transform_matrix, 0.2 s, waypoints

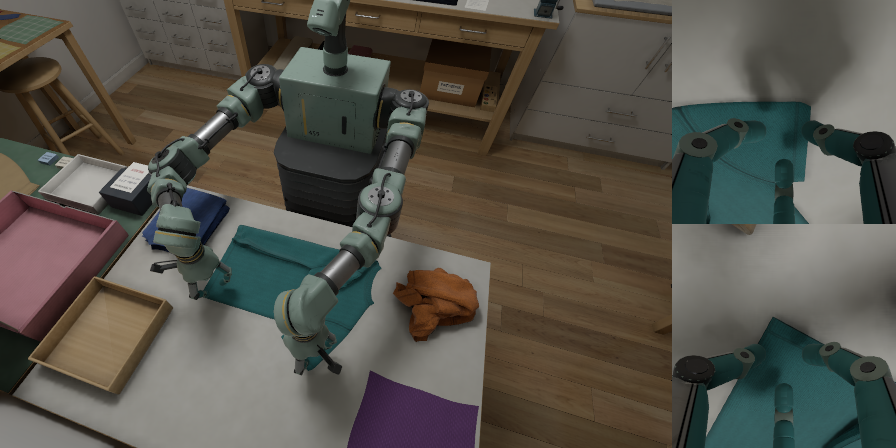R 594 -166 40, 0 0 -100, -100 1 0, 38, tips 0 -27 147, 23 14 147, -23 13 146. L 679 137 42, 0 0 -100, 100 -1 0, 37, tips 0 27 146, 23 -14 146, -23 -13 147. Base. Camera 885 267 863, -56 -17 -81, -29 96 0
right matrix: -0.009 -1.000 0.000 0.594 -1.000 0.009 -0.001 -0.166 0.001 0.000 -1.000 0.040; gripper: 0.038; thumb: 0.000 -0.027 0.147; index: 0.023 0.014 0.147; middle: -0.023 0.013 0.146
left matrix: 0.008 1.000 -0.004 0.679 1.000 -0.008 0.002 0.137 0.002 -0.004 -1.000 0.042; gripper: 0.037; thumb: 0.000 0.027 0.146; index: 0.023 -0.014 0.146; middle: -0.023 -0.013 0.147
base: 0.000 0.000 0.000

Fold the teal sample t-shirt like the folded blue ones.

right matrix: -0.009 -1.000 -0.001 0.595 -1.000 0.009 -0.001 -0.166 0.001 0.001 -1.000 0.031; index: 0.024 0.014 0.147; middle: -0.023 0.013 0.147
left matrix: 0.008 1.000 -0.005 0.680 1.000 -0.008 0.001 0.138 0.001 -0.005 -1.000 0.031; thumb: 0.000 0.026 0.146
